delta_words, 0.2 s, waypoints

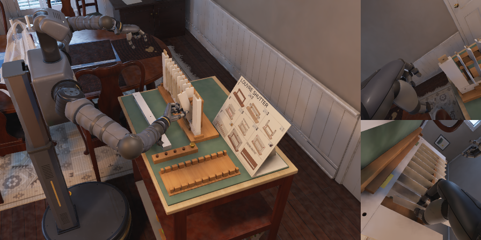R 14 1035 1360, 92 3 39, -39 -4 92, 0, tips 16 38 124, 16 54 125, 6 45 63, -11 43 56, -22 42 51. L -238 866 1766, 31 94 15, -84 35 -41, 43, tips 15 -7 124, 15 -86 125, 6 -43 74, -10 -40 66, -22 -39 59. Base. Camera 1191, -1 63 78, 100 1 0

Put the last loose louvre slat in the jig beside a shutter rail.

R right 3 down 2 away 1 tipnear 1 cw 2t502512496i502487495m500500500r500500500l500500500 L right 0 open 1t500500500i500500500m500500500r500500500l500500500
